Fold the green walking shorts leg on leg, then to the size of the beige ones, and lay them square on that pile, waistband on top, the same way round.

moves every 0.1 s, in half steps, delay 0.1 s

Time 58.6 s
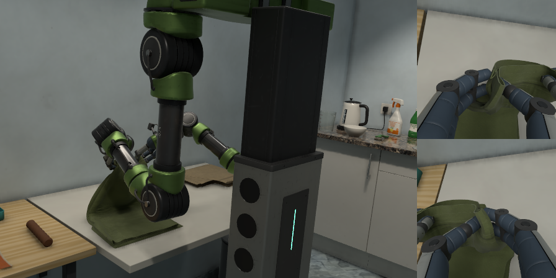C512 R442608629437572529556517581002t500486645i512502647m488507646e554601583 L422608608468572561578483560003t500518645i512498647m488498646e479601503

B449500500
B460500500
B474500500
B488500500
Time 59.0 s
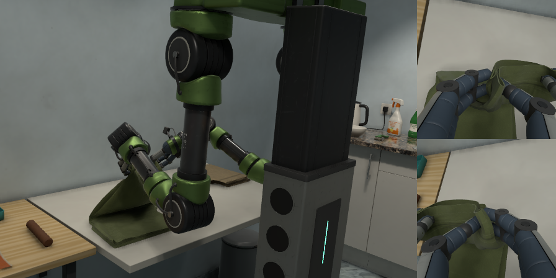C512 R455608617437572529556517581002t500486645i512502647m488507646e566601571 L435608596468572562578483560003t500518645i512498647m488498646e491601491

hold
hold
hold
hold
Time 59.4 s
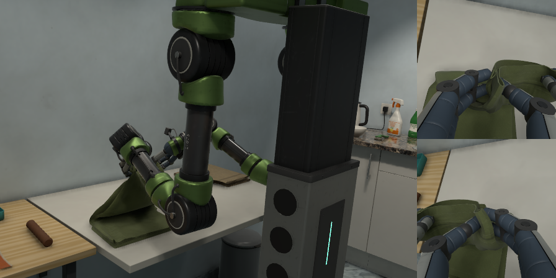C512 R454609618437572528556517581002t500486645i512502647m488507646e567601571 L434609597468572561578483560003t500518645i512498647m488498646e492601490

hold
hold
hold
L500500500
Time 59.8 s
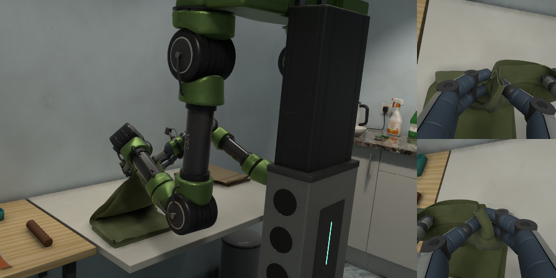C512 R455608617437572528556517581002t500486645i512502647m488507646e567601571 L435609596468572561578483560003t500518645i512498647m488498646e492601490

hold
hold
hold
hold
